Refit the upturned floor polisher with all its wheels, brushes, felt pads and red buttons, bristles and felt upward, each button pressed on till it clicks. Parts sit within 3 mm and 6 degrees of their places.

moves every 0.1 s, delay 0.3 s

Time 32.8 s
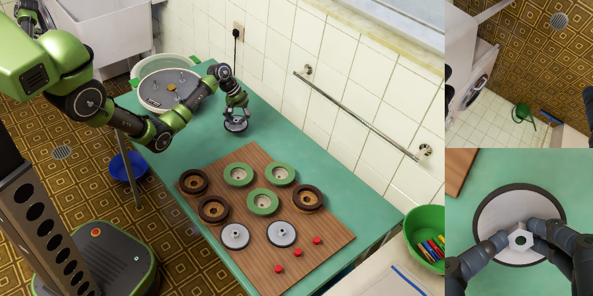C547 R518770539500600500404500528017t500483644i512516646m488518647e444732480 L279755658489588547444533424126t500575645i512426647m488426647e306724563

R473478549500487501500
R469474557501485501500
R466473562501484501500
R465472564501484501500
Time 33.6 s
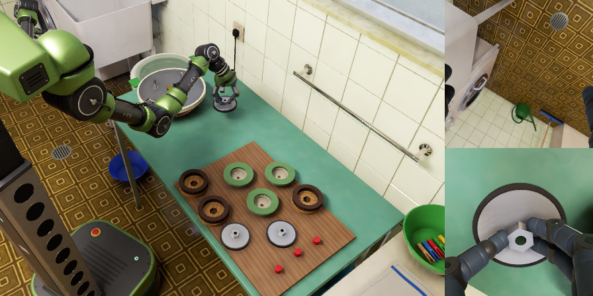C547 R505761563499600500400499508017t500483644i512516646m488518647e443725493 L279755658489588547444533424126t500575645i512426647m488426647e306724563

R463475566501483501500t500511497m500488496
R464476565501483501500
R465478562501484500500
R469480556502486500500
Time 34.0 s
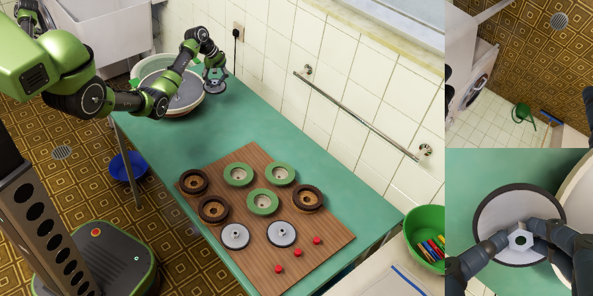C547 R495753584498600500400498490017t500483644i512516646m488518647e441715505 L279755658489588547444533424126t500575645i512426647m488426647e306724563

R475484543502489500500
R483488530501492501500
R490492516
hold
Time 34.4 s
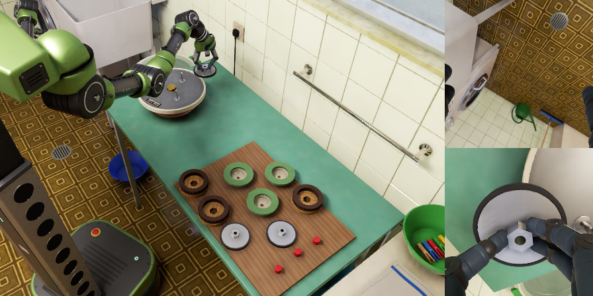C547 R484747603498600500404498473017t500483645i512515646m488518647e438700518 L279755658489588547444533424126t500575645i512426647m488426647e306724563

R498497501501499500500
hold
hold
hold
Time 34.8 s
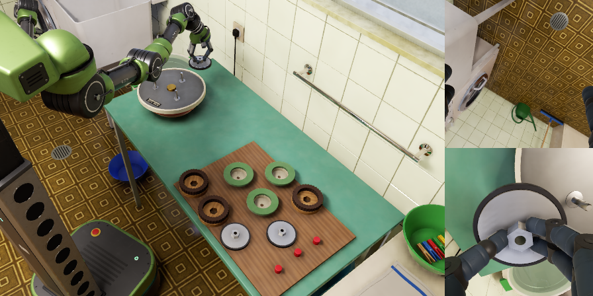C547 R480744612497600500406497467017t500483645i512515646m488518647e437690523 L279755658489588547444533424126t500575645i512426647m488426647e306724563

hold
hold
R500497496
hold
hold
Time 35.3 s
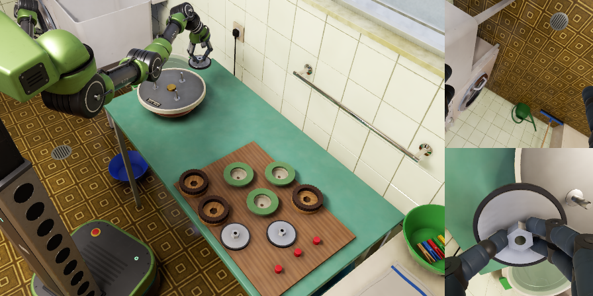C547 R480744612497600501406497466017t500483645i512515646m488518647e437691523 L279755658489588547444533424126t500575645i512426647m488426647e306724563

hold
hold
R496498495
R491498493
R481498488501500499500
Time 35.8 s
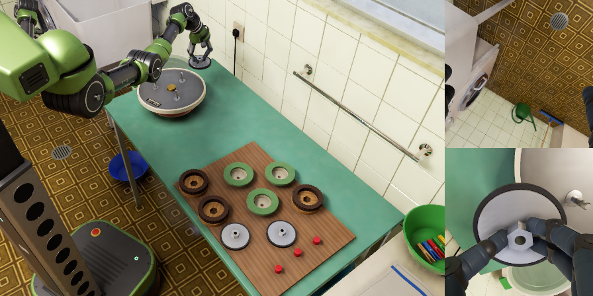C547 R480744612497600501406497466017t500483645i512515646m488518647e437691523 L279755658489588547444533424126t500575645i512426647m488426647e306724563

R471498484
R460499478
R454499475501500499500
R456503476501500499500
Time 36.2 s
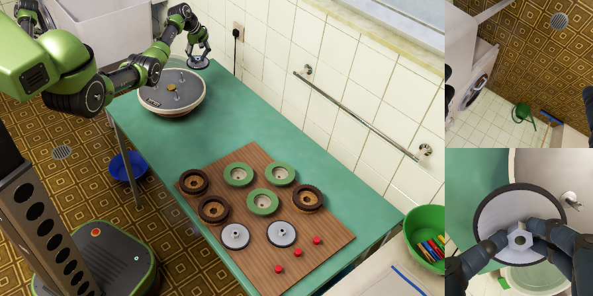C547 R477744610497600502406498466017t500483645i512515646m488518647e435695521 L279755658489588547444533424126t500575645i512426647m488426647e306724563

R464507480
R477511486500500499500
R488512492
R495512496
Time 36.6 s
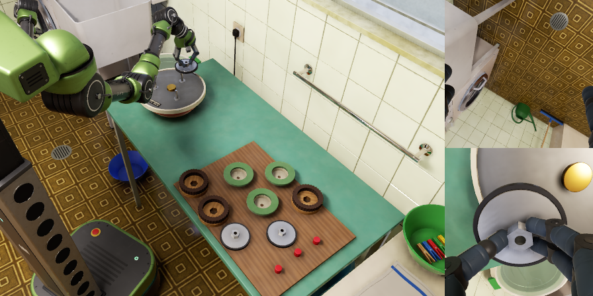C547 R463744604499600503406500466017t500483645i512515646m488518647e428708515 L278755658489588547444533424126t500575645i512426647m488426647e306724563

R498510498
R500509498
R500509498
R500509498
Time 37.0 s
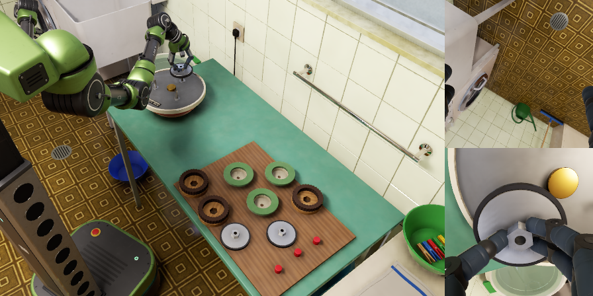C547 R459748602500600503406501466017t500483645i512515646m488518647e425714512 L279755658489588547444533424126t500575645i512426647m488426647e307724563

R500509498
R500506498i500493498m500488495
hold
hold
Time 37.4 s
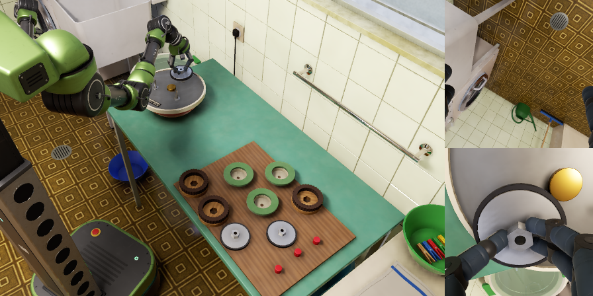C547 R459751602500600503406500466017t500483645i512515646m488517647e424714511 L279755658489588547444533424126t500575645i512426647m488426647e307724563

hold
hold
R500501498
R500503498
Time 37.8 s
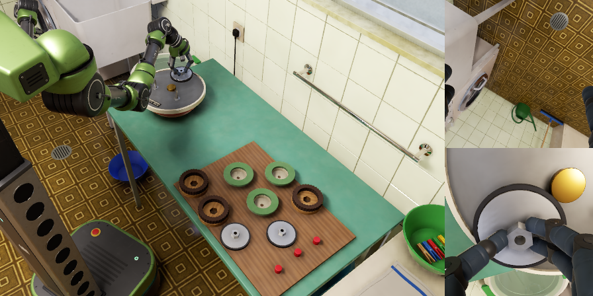C547 R459753602500600503406500466017t500483645i512515646m488517646e424715511 L279755658489588547444533424126t500575645i512426647m488426647e306724563

R500508498
R500511498
R501514498
R501515498
R501513498
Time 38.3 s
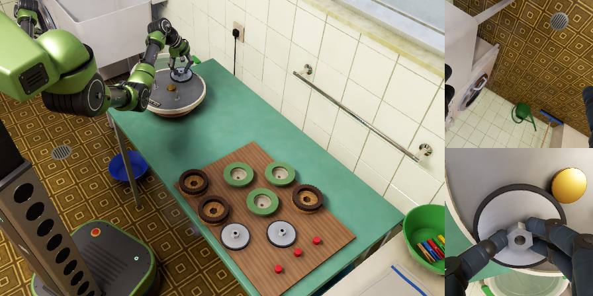C547 R459754602500600503406501466017t500483645i512515646m488517646e424715511 L279755658489588547444533424126t500575645i512426647m488426647e306724563

R500511498t500509497i500495498m500491497
Rt500503499i500498499m500497499
Rt500499500i500501500m500501500
Rt500498500i500502500m500502500
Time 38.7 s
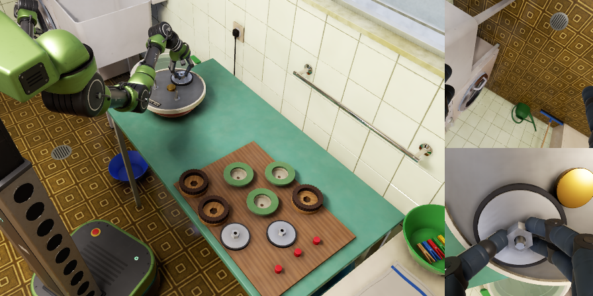C547 R459759602500600502406500466017t500483645i512515646m488517646e424716510 L279755658489588547444533424126t500575645i512426647m488426647e306724563

Rt500497500i500503500m500503500
Rt500496500i500505500m500504500
Rt500489500i500513500m500510500
Rt500488500i500514500m500508500
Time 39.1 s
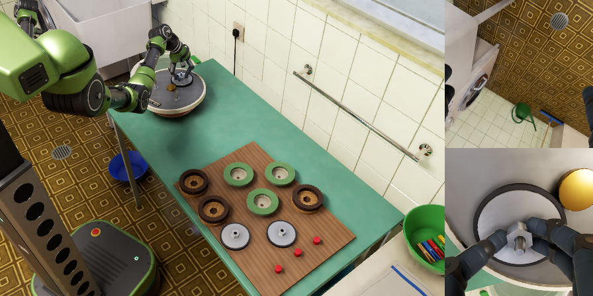C547 R459760602500600503406501466020t500481646i512516646m488519647e424716510 L279755658489588547444533424126t500575645i512426647m488426647e307724563

Rt500489500i500513500m500507500
Rt500496500i500510500m500505500
R500499498t500501500
R500494498t500503500
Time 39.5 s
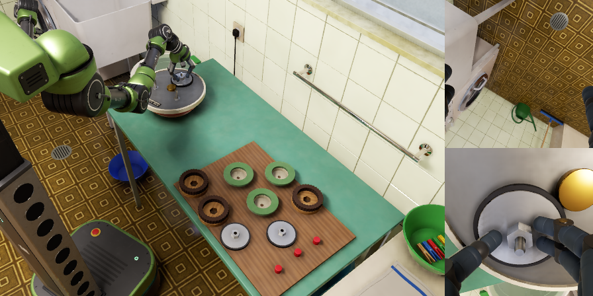C547 R459760602500600503406500466037t500472646i512525646m488526647e424716510 L279755658489588547444533424126t500575645i512426647m488426647e307724563

R500486498t500503500i500501501
R501472497i500496501m500498500
R503462493i500494500
R511464477500504500500
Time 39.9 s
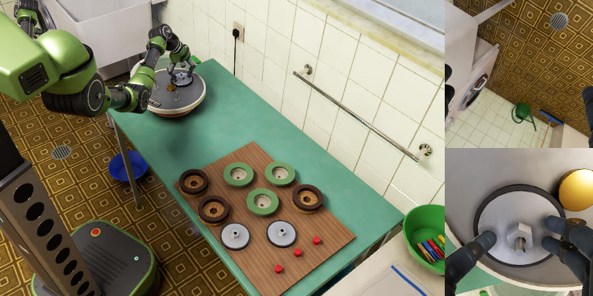C547 R459760601499600502406500466046t500469646i512534646m488530647e424716510 L279755658489588547444533424126t500575645i512426647m488426647e307724563

R520474459500507500500
R527488445500511500500i500498500m500499500
R531498438500513501500
R533503434499515501500
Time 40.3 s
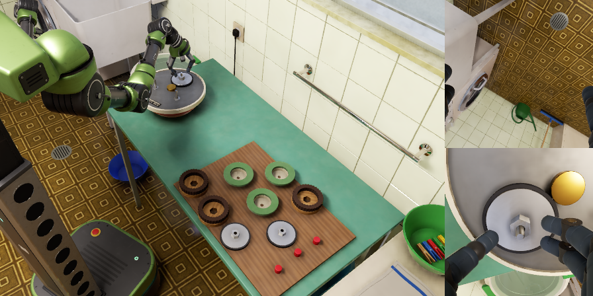C547 R460751600500600503406501467042t500471646i512530646m488529647e425716510 L278755658489588547444533424126t500575645i512426647m488426647e307724563

R534506432499515501500
R534507431499515500500
R534508431499514500500
R534508430499514500500
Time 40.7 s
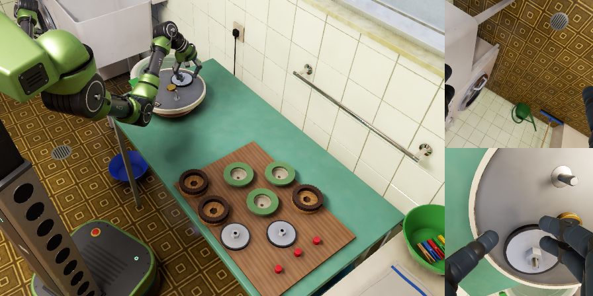C547 R467749586500600503403500477041t500471646i512528646m488528647e427725500 L279755658489588547444533424126t500575645i512426647m488426647e307724563

R534507430499514500500
R534507430499515500500
R534507430499515500500
R534508431499515500500
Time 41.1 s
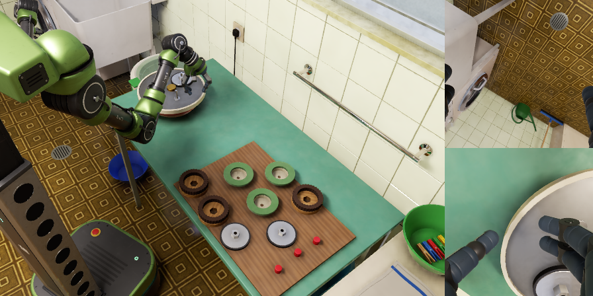C547 R479751562500600503400500494041t500471646i512528646m488528647e430733488 L279755658489588547444533424126t500575645i512426647m488426647e306724563

R534508430499514500500
R534508430499514500500
R534507430499514500500
R535507430500514500500
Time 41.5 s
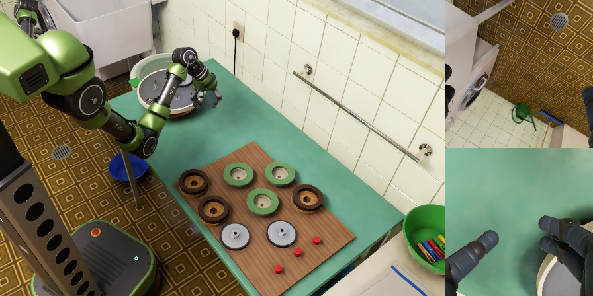C547 R488753544500600502400500508041t500471646i512528646m488528647e431738477 L279755658489588547444533424126t500575645i512426647m488426647e306724563

R535507431500514500500
R535508431499515500500
R534508431499515500500
R534508430499515500500
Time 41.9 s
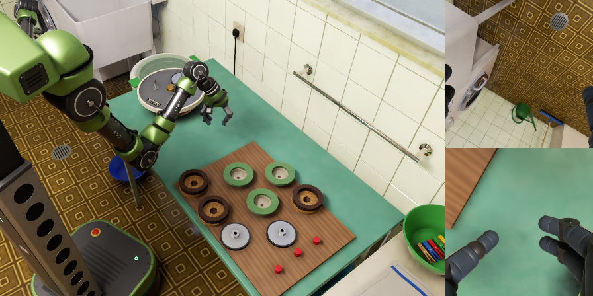C547 R499756521500600502403500524041t500471646i512528646m488528647e432741467 L279755658489588547444533424126t500575645i512426647m488426647e306724563

R534508430499514500500
R534507430499514500500
R534507430499514500500
R534508431499514500500
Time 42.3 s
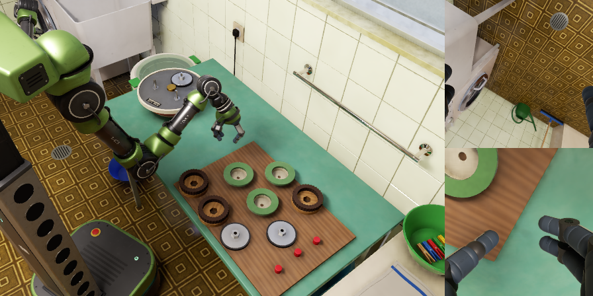C547 R510758500500600502408499539041t500471646i512528646m488528647e433743459 L279755658489588547444533424126t500575645i512426647m488426647e306724563

R534508431499514499500
R534508431499514499500
R534507430499515499500
R534507430500515500500
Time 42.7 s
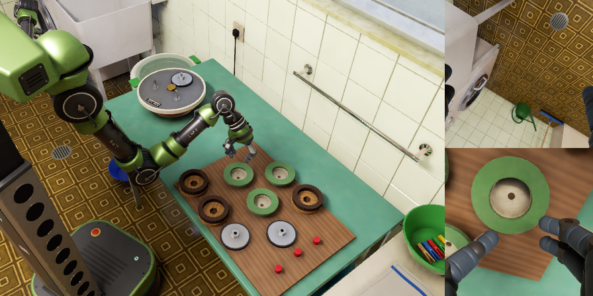C547 R520761479500600501415499552041t500471646i512528646m488528647e436743454 L279755658489588547444533424126t500575645i512426647m488426647e306724563

R534507430500515500500
R534507430499514500500
R534507431499514500500
R533507431499514500500
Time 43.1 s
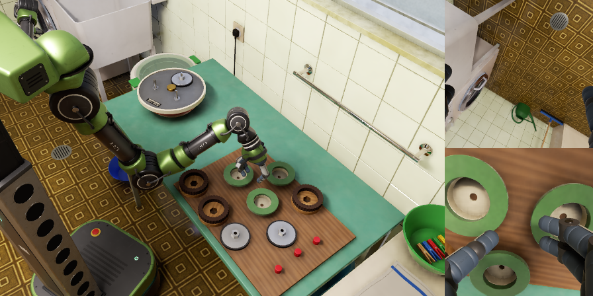C547 R531763458500600501424499565041t500471646i512528646m488528647e441742449 L279755658489588547444533424126t500575645i512426647m488426647e306724563

R533507432499514499500
R531507435499513499500
R528506441499512499500
R521504454500510499500
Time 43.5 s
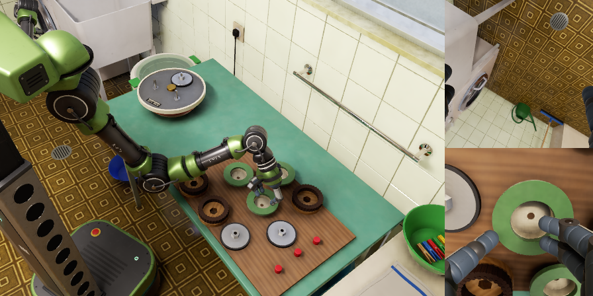C547 R541765437499600501434499575041t500471646i512528646m488528647e449739444 L279755658489588547444533424126t500575645i512426647m488426647e306724563

R515503467500507500500
R508501481
hold
hold
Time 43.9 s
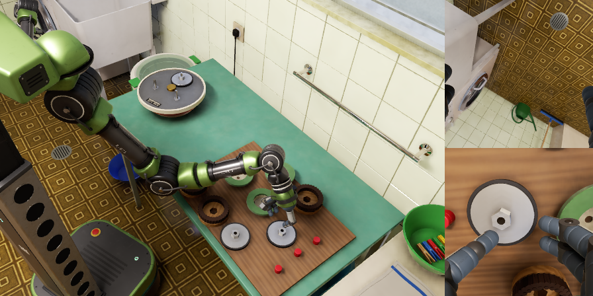C547 R550768419500600500445500583041t500471646i512528646m488528647e457735438 L279755658489588547444533424126t500575645i512426647m488426647e306724563

hold
hold
hold
hold
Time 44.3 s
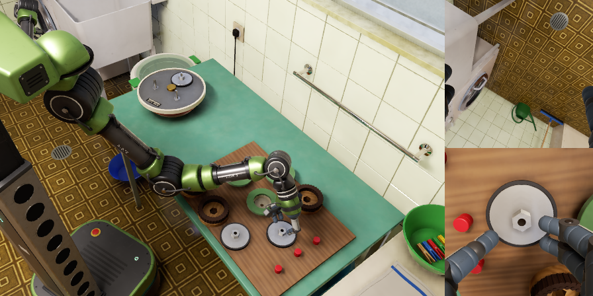C547 R552768414500600500448499585041t500471646i512528646m488528647e460733436 L279755658489588547444533424126t500575645i512426647m488426647e306724563

R499500501
hold
hold
R499500500
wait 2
R499505500
R498511501t500504500i500496500m500496500
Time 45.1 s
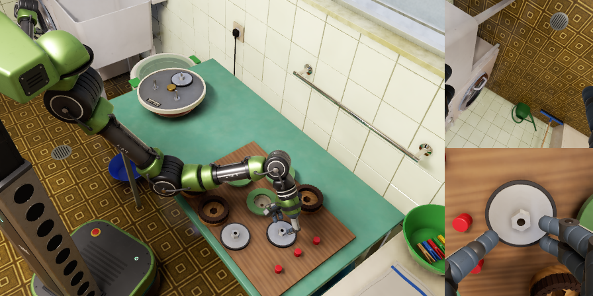C547 R552768415500600500448500585041t500471646i512528646m488528647e460733436 L279755658489588547444533424126t500575645i512426647m488426647e307724563

R498521502t500505500m500495500
R498528502t500502500i500499500m500499500
R499528501t500504499i500497500m500497500
R499523500t500502500i500498500
R500514499500500499500t500505499i500497499m500496499
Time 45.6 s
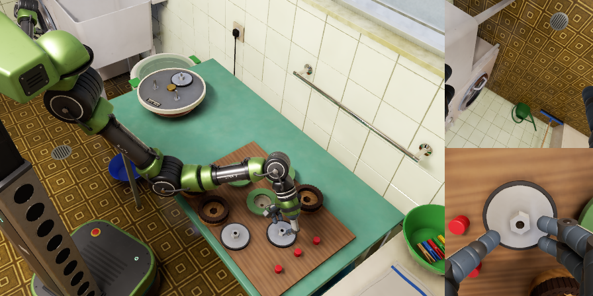C547 R552771415500600500448500585035t500473646i512526646m488526647e459734437 L279755658489588547444533424126t500575645i512426647m488426647e307724563

Rt500509497i500493498m500493498
Rt500499500i500500501m500500501
Rt500498501i500498501m500498501
Ri500498501m500497501
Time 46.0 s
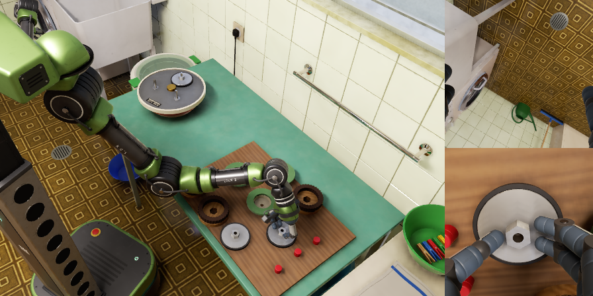C547 R552779416500600500448500585030t500477645i512523646m488523646e458735437 L279755658489588547444533424126t500575645i512426647m488426647e307724563

R499499500t500498501i500495500m500495500
Ri500495500m500495500
Ri500495500m500500499
Ri500495500m500501500
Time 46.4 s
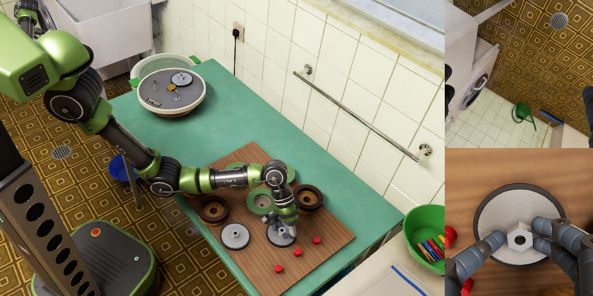C547 R552779415500600500448500585026t500477645i512521647m488520647e457735437 L279755658489588547444533424126t500575645i512426647m488426647e307724563

Ri500495500
Rt500502500i500499500m500498500
Rt500507498i500496498m500494498
Rt500512496i500493497m500490497
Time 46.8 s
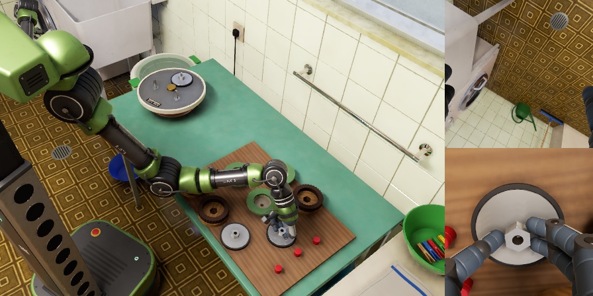C547 R552779416500600500448500585023t500477646i512515647m488518646e457735437 L279755658489588547444533424126t500575645i512426647m488426647e307724563

R500499499t500509497i500494498m500493498
R500494499m500493498
R499488499
R499477499
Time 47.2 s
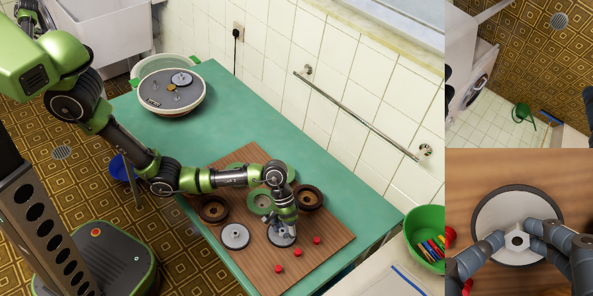C547 R552779416500600500448500585018t500480645i512512646m488516646e457735437 L279755658489588547444533424126t500575645i512426647m488426647e307724563

R499469499
R499468500
R499473500t500508497i500495498m500491497
R499482500t500510497i500494498
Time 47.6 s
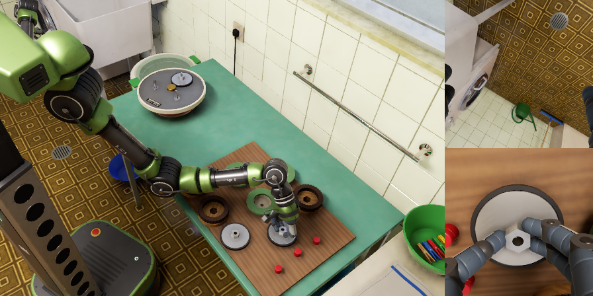C547 R552777415500600500448500585017t500480645i512512646m488516646e457735437 L279755658489588547444533424126t500575645i512426647m488426647e307724563

Rt500511496i500493497m500490496
hold
Rm500489496
hold
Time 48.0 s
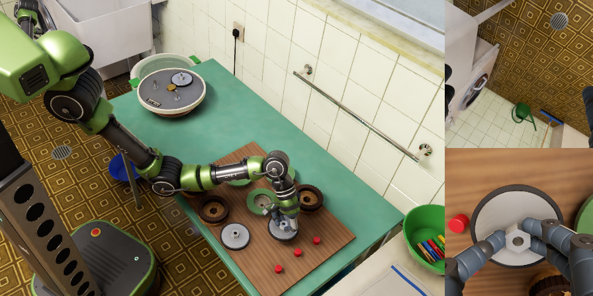C547 R552769416500600500448500585017t500480644i512511646m488516646e459734437 L279755658489588547444533424126t500575645i512426647m488426647e307724563

hold
R496498504500499500500
R493497511500498500500
R486495524500496500500
R479493536500494500500
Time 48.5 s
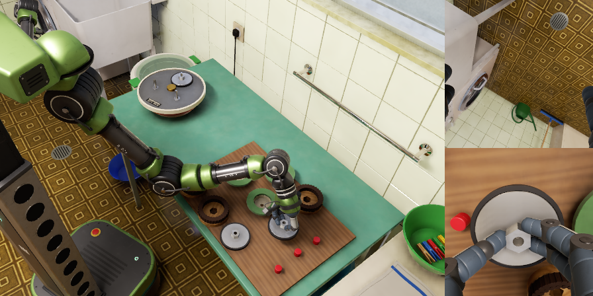C547 R552768416500600500448500585016t500481644i512511646m488516646e459734437 L279755658489588547444533424126t500575645i512426647m488426647e307724563

R473492547500490500500
R469491554500487500500
R466490560500485501500
R464489563500484501500
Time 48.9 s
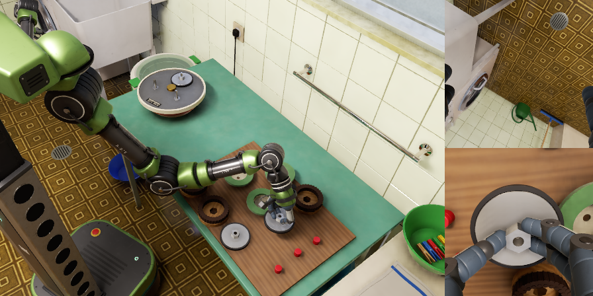C547 R548767423500600500444500583016t500481644i512511646m488516646e456735439 L279755658489588547444533424126t500575645i512426647m488426647e307724563

R462489566501484501500
R461489566501484501500
R461489567501484501500
R461489567501484501500
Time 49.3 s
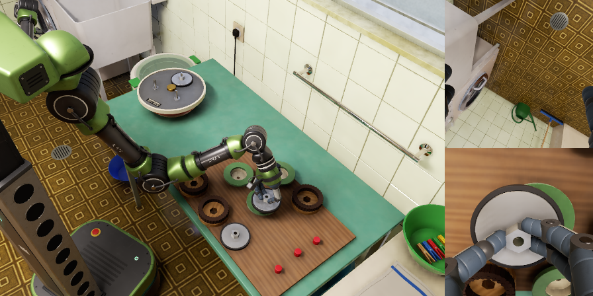C547 R539764439500600500434500575016t500481644i512511646m488516646e448740444 L279755658489588547444533424126t500575645i512426647m488426647e307724563

R462489567501484501500
R462489567501485501500
R462489567501485501500
R462489567501485501500
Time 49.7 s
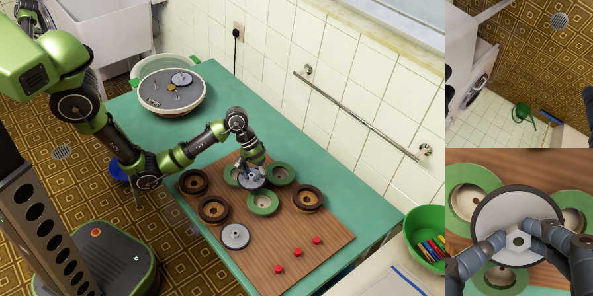C547 R526761462499600500421500561016t500481644i512511646m488516646e440743449 L279755658489588547444533424126t500575645i512426647m488426647e307724563

R462490567501484501500
R462489567501484500500
R462489566501484500500
R462489566501485501500
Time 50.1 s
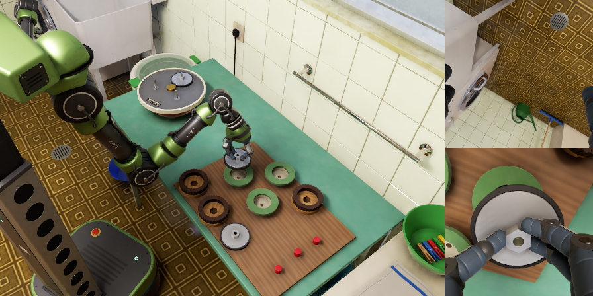C547 R515758483499600500412499547016t500481644i512511646m488516646e435744454 L279755658489588547444533424126t500575645i512426647m488426647e306724563

R462489566501485501500
R462489567501485501500t500510497i500494498m500488496
R462489567501484501500
R462489567501484501500
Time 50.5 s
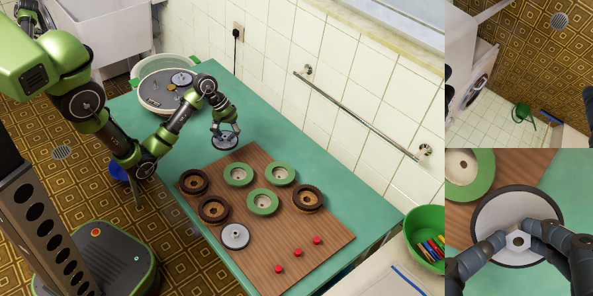C547 R504755503499600500405499532016t500481644i512511646m488516646e432743460 L279755658489588547444533424126t500575645i512426647m488426647e306724563

R462489566501484501500
R462488567501484501500
R462488567501484500500
R462488566501484500500
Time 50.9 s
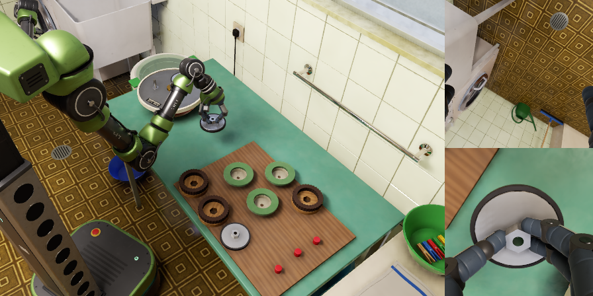C547 R492752524498600500401498516016t500481644i512511646m488516646e431741468 L279755658489588547444533424126t500575645i512426647m488426647e306724563

R462489566501483500500
R463489566501482501500
R463490565501483501500
R463491565501484501500
